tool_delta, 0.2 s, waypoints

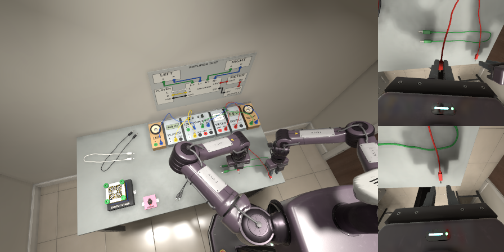R 484 1197 310, 11 94 -33, 95 0 31, 27. L 265 1120 324, 17 98 -8, 98 -15 16, 11. Base. Camera 2067, 0 89 45, 100 0 0

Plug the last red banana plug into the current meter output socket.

R504500509501493501500 L500500500500500500489 B500500500
